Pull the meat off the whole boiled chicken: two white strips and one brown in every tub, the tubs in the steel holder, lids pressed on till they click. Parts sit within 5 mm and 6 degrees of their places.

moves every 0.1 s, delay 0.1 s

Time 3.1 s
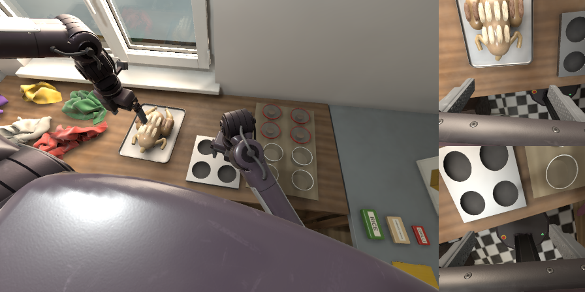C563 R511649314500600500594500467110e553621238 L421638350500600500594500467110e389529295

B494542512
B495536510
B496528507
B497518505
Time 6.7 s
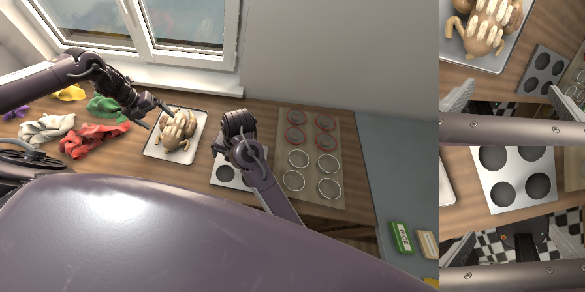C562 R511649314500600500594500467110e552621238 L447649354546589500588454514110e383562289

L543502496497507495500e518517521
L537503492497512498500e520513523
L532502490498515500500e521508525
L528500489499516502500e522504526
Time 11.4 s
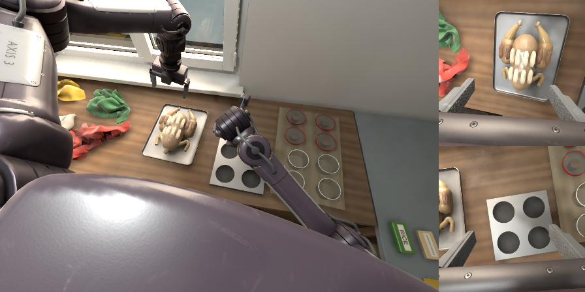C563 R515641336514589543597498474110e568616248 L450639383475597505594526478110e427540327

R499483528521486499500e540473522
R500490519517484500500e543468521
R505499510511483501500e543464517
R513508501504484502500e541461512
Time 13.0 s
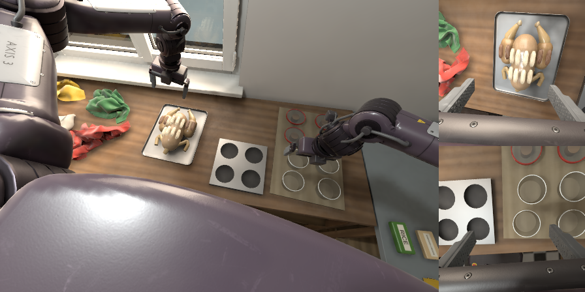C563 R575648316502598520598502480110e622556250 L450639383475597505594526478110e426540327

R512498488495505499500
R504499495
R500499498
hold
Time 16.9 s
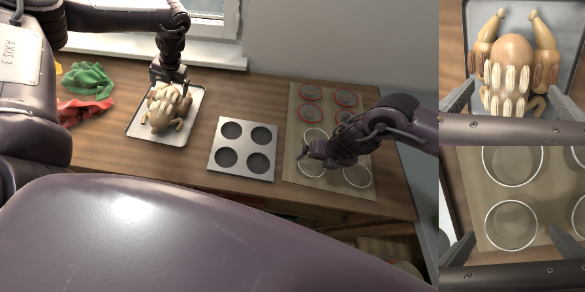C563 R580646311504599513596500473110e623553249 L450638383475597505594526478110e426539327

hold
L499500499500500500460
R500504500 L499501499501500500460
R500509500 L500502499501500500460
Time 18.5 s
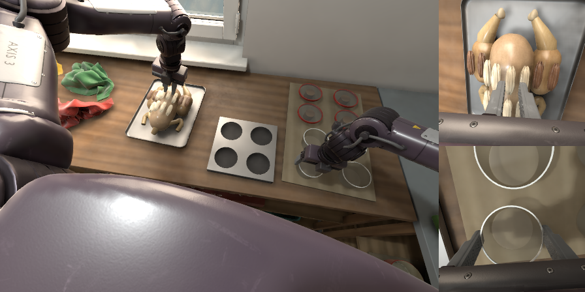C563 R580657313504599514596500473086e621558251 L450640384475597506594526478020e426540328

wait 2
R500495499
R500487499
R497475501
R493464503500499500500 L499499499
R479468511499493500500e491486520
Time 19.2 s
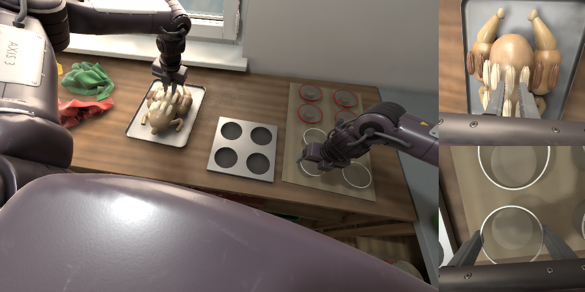C563 R579651313504599514596500473086e622556250 L450640384475597506594526478020e426540327

R461483521499486500500e480492537
R451494528500482499500e471500545
R448499530500481500500e467502544
R448499529500482500500e464502541
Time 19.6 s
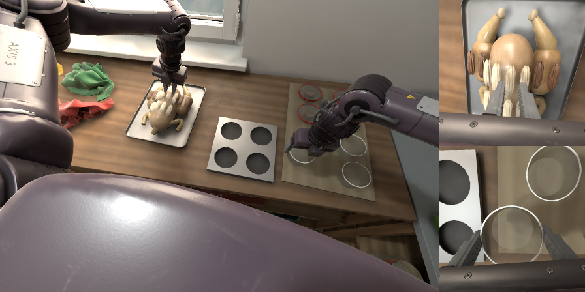C563 R562643323501599514600500495086e611553268 L450640384475597506594526478020e426540327

R449499528501482500500e462501537
R449499527501482501500e459500534
R450499527501482500500e456499531
R450499528501482500500
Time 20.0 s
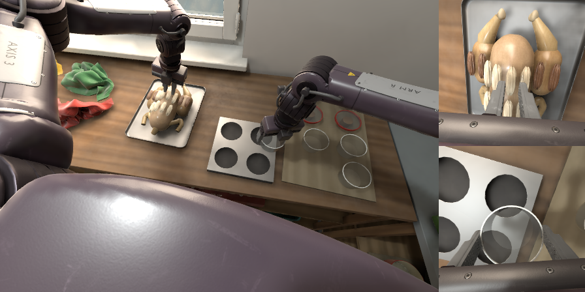C563 R540643336497599513598500522086e593553283 L450640384475597506594526478020e426540327

R450499529500482500500
R453501527500482500500
R457504523501483501500
R470509516501489501500
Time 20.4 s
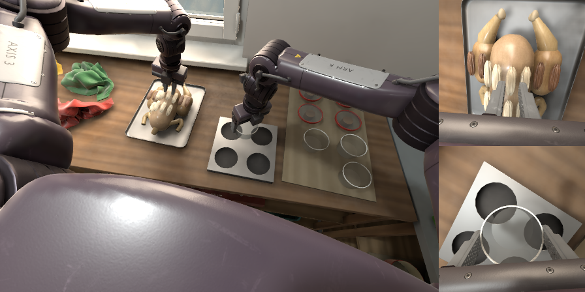C563 R518643348494599511588500548086e571554291 L450640383475597506594526478020e427540327

R486512508501496500500
R497509502
R501503499
hold
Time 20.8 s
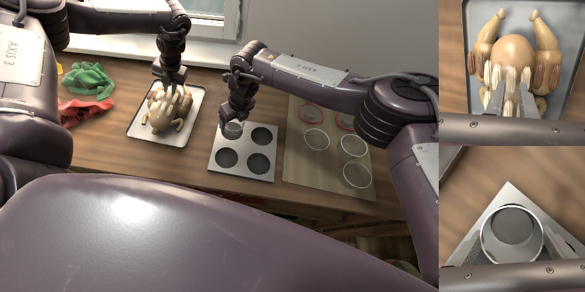C563 R512648352493599512584500554086e566556292 L450640383475597506594526478020e427540327

L500499498
hold
hold
hold
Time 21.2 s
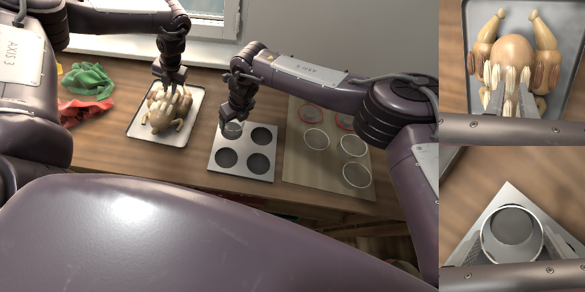C563 R512648352493599512584500554086e566556292 L450640383475597506594526478020e427540327

R502499498
hold
hold
hold
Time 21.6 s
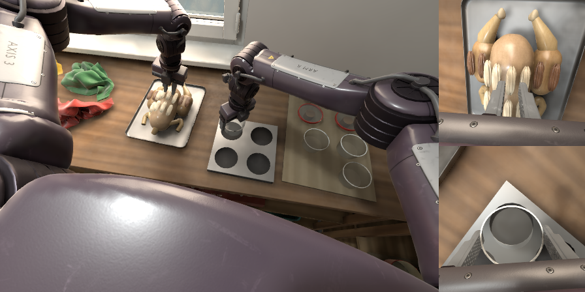C563 R512648352493599512584500554086e566556292 L450640383475597506594526478020e426540327

R500505498 L498503499
R499512498 L497508500
R499516498 L496510500
R500517499e490507501 L497509500
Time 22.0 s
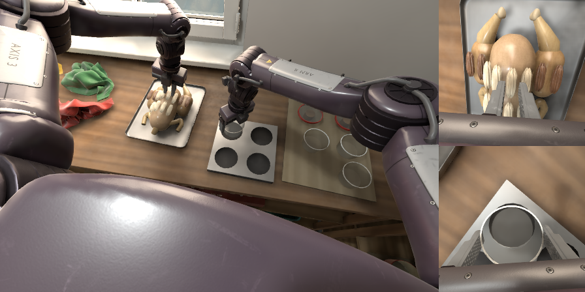C563 R512651352493599512584500554086e565557292 L449642384475597506594526478020e427541327

R501516498 L498507499
R500512498500500500520 L500504499501500500490
R501507498
L500502499
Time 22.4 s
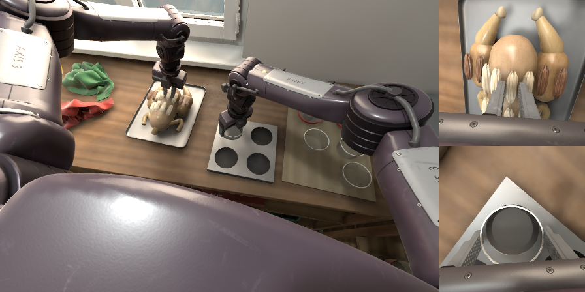C563 R512658352493599511584500554086e562561292 L449645384474596506594526479020e427543328

hold
R501500499
hold
hold
hold
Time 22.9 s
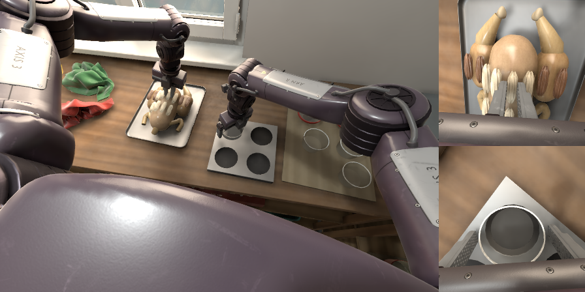C563 R512658352493599512584500554106e562561292 L449645385474596506594526478015e427543328

L500502499500500500495
L500499499
R501498499 L500495498
R501491499 L501487498
R501482498 L504478497500502500500
R501468497 L513480491499509499500
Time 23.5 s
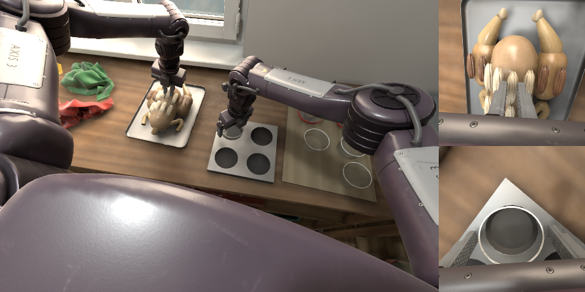C563 R512655352493599512584500554106e564559292 L449640384475597507594526477015e426540326

R506459497500501500504 L523486486499516499500
R525468494499507500500 L531494483499522500500e507492501
R545483490498514500500 L536499482499525500500e510493502
R557495489497518500500 L539502481498526499500e511497503
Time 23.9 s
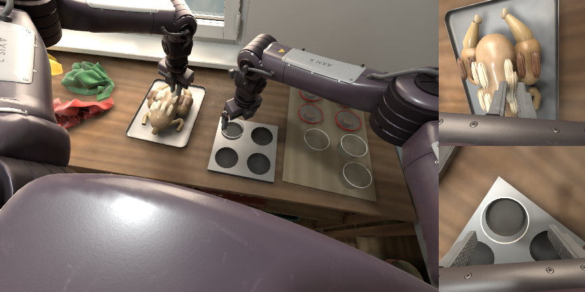C563 R522642350494599511590500544106e576552290 L462637378478597512583525449015e427536327

R560501488496518500500 L539503480498526499500e511498503
R560503487496518500500 L537504480499526499500e512499503
R559502488497519500500e532495484 L536504480499526499500e513499503
R559502488497519499500e528490484 L537504480499526499500e516500504
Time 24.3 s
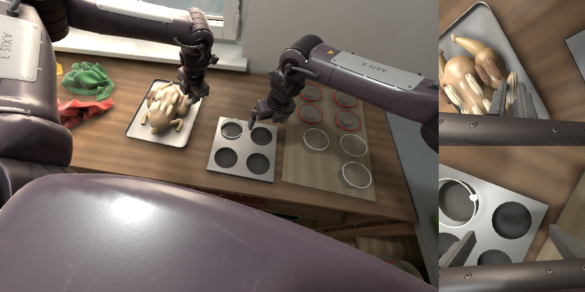C563 R548643345497600507598502517110e592552283 L478639370486597517556522420015e430535328

R560502488497519499500e526494482 L538505480499526499500
R560503487497518500500e524500482 L538506479498526499500e515509504
R560503488497518500500 L538505479498526499500e514510504
R556503488497518499500 L538505480499525499500
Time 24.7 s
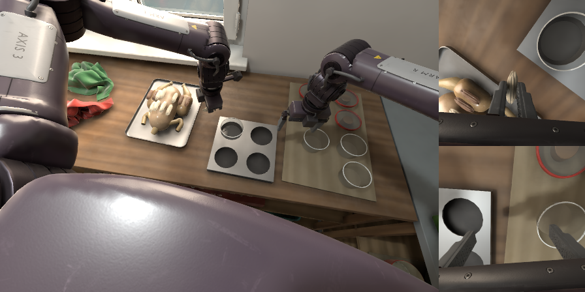C563 R574644341499600504599501489110e604550275 L494641361494598519521520404015e436537329

R550504489497517499500e511498490 L537506480499525499500
R534505492498511500500e505496496 L533506482499525499500
R519506496499505500500e500499501 L528508485499523498500
R507504497 L518511490499514499500
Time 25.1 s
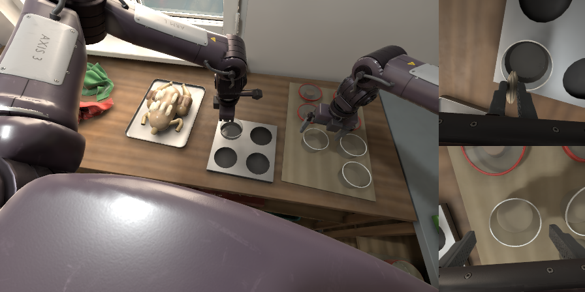C563 R589646338499600500596501472110e607549271 L507644355501598518489518402015e442538330

R501500499 L509512496
L503507499
hold
hold
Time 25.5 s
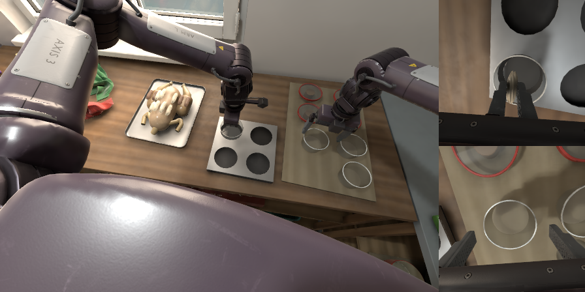C563 R590647338500600500596500471110e608549271 L512648353503598517481518403015e447540331

L499499499
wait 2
R498500499 L499500500
R498499500 L499500501
R498499500
R499499499
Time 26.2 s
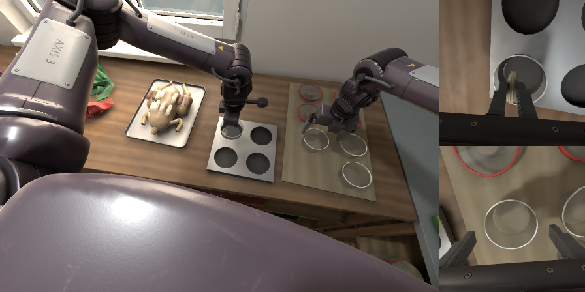C563 R590647338500600500596500471110e608549271 L512648354503598517481518403015e447540331

hold
hold
R499504499 L500504500
R499510499 L501511500
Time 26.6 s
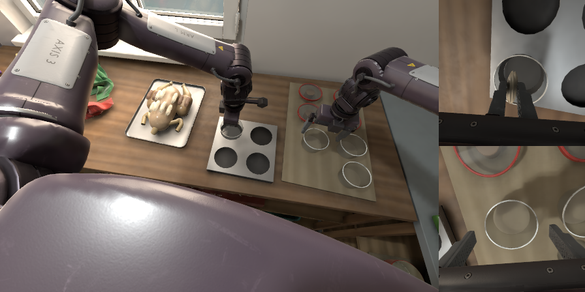C563 R590647338500600500596500471110e608549271 L512649354503598517481518403015e447540331

R500515499 L501519501
R500518499 L501523502
R499516499 L500521503
R499512499500500499470 L500516501
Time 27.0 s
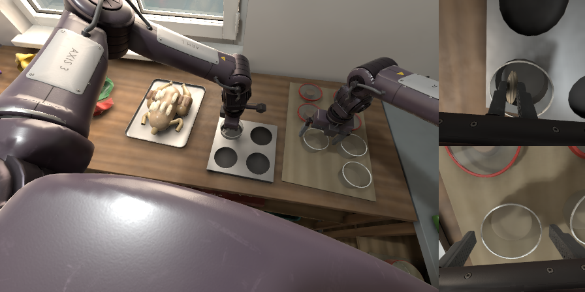C563 R590655338500600500596500471110e606554272 L512658355503598517481518403015e450547331

R500506499 L499511500
L499506500500500500510
R499500499 L499503499500500500504
L500501499
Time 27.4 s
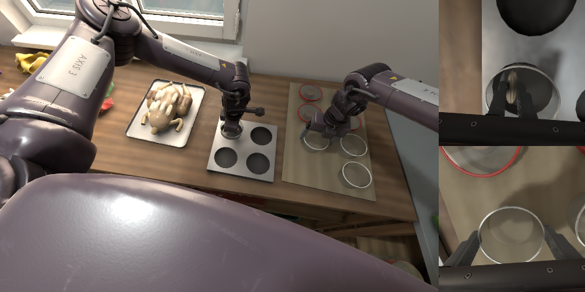C563 R590656338500600500596500471087e606555273 L512662355503598517481517403015e451549331

R499500499
hold
hold
hold
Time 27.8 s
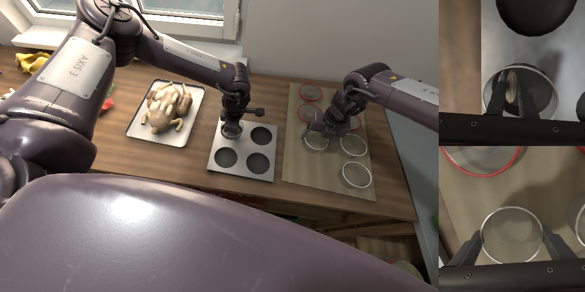C563 R590656338501600500596499471085e605555273 L513662355503598517481518403019e451549331

hold
R499499499 L499498499
R499493499 L499492499
R499485499 L499484499
R497471499 L499470498
R490463499500499500500 L496460498500499500504
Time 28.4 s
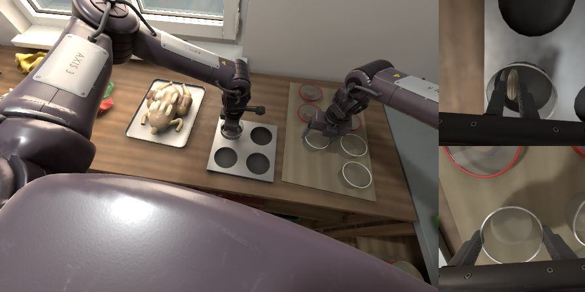C563 R590654338500600500596500471085e606553272 L512659355503598517481518403019e450547331

R472471502500493500500e491485509 L486465502499493499500
R454486505500487500500e481491518 L474476509498485498500
R444495509500484500500e474499523 L465486515497479498500
R442498509499483500500e469502525 L459492518496476498500
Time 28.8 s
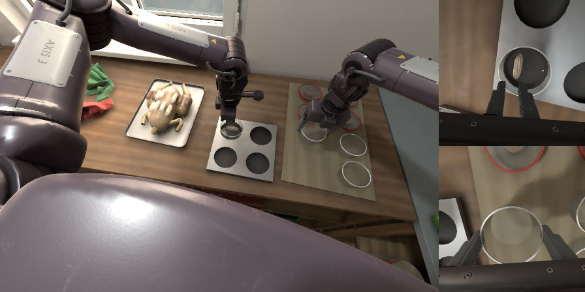C562 R578642340500600501598500481085e603547275 L506645357503599517492517402019e441540331

R443499508500484500500e467499524 L458494517496475498500
R444500507500484500500e463494524 L459493516496475498500
R449503506500485500500e462496522 L459493517497474498500
R457506505501487500500e466502516 L458494517497474498500
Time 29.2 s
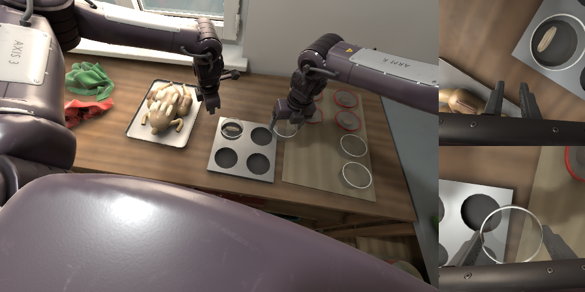C563 R554643343500600500600500506085e590546284 L489642364501599511530511405023e428540328

R473510503501492501500 L459494517497475498500
R489511500 L460494517496475498500
R499507499 L461494517496475498500
L461495516497475498500
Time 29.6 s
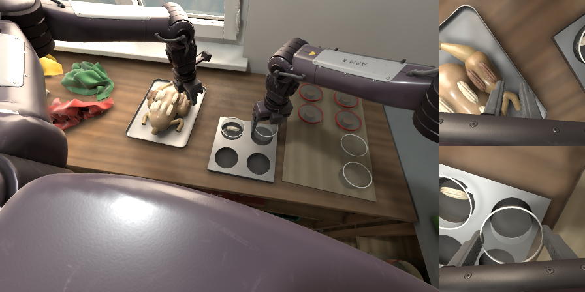C563 R542646345500600500598500519085e581548289 L471640373501600506564504423023e418541324

R501500498 L460496516497475498500e492501496
L459496516497475498500
L462496516497475498500
L466498514497476498500
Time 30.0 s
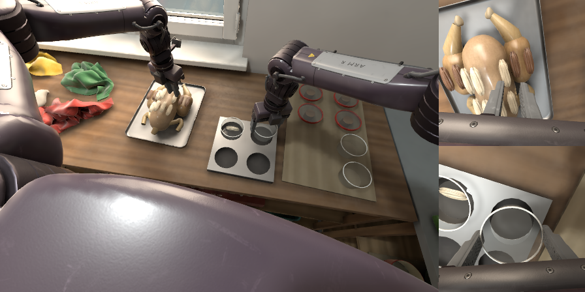C563 R541647345500600500598500519085e581548289 L453638380503600502588498453023e412542321

L477501510498484499500
L486504505499492500500
L495502502
L499500499
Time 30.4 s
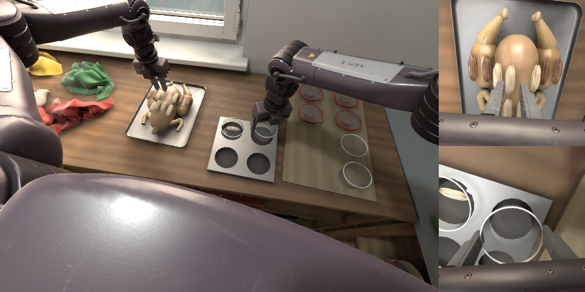C563 R541647345500600500598500519085e581548289 L442639386505600499597495478023e411544321

hold
hold
hold
hold
R501499498 L502499498
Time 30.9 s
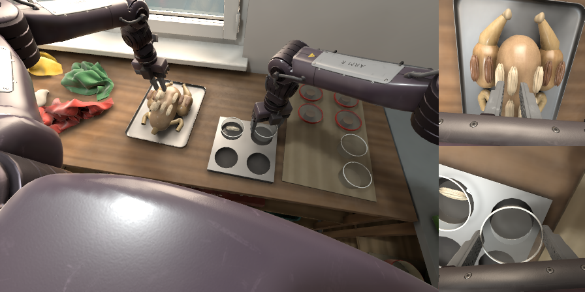C563 R541647345500600500598500519085e581548289 L442639386505600499597495477023e411544321

R502499498 L502498498
hold
hold
hold
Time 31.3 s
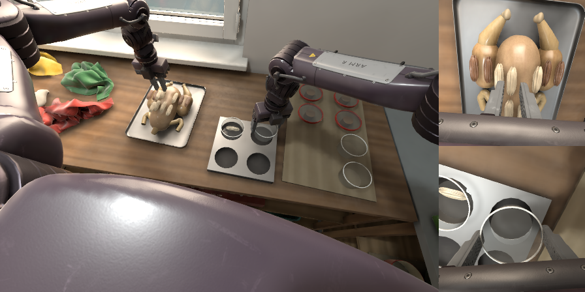C563 R542647345500600500598500519085e581548289 L442639386505600499597495477023e411544321

R500506499 L501504498
R500512499 L501509498
R500516499 L501512498
R500517500 L501511498
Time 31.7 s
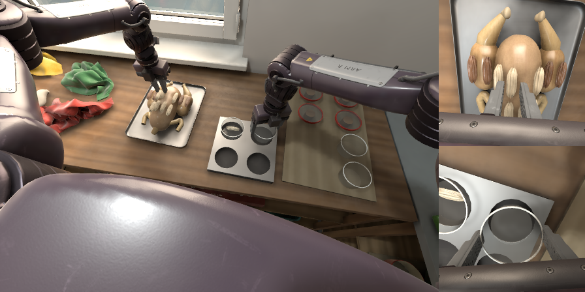C563 R542651345500600500598500519085e581550289 L442642386505600499597495477023e412545321

R500517499 L501508498
R500513499500500500521 L501503499500500500487
R501507498 L501501498
R501502498 L500501498
